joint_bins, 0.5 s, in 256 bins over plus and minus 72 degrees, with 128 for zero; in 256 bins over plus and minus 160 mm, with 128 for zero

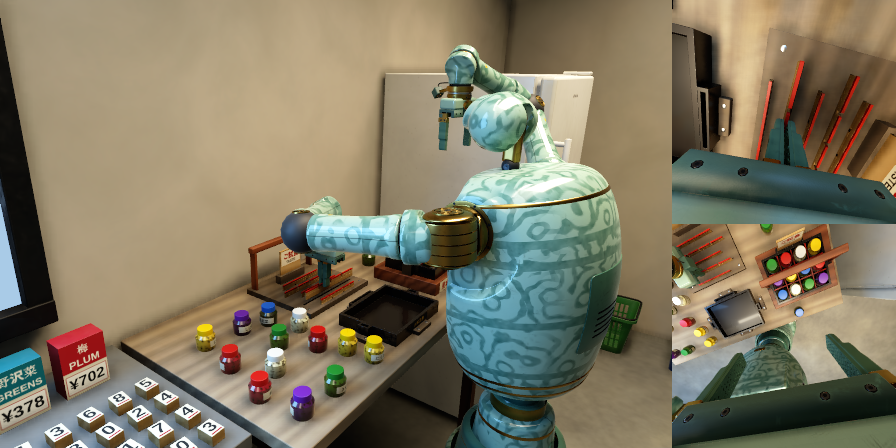R joints 147 40 -85 105 -100 145 -161, 333 -170 451, 0 0 -100, 0 -100 0, 110. L joints 94 26 -95 85 115 -99 7, 544 124 59, 1 0 -100, 99 13 1, 3. Torso joints 282. Base. Camera -373 994 642, 67 -67 -31, -70 -71 1

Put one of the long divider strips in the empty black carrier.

128 128 128 128 128 128 128 255 134 138 122 171 126 130 160 1 128 128 128 128
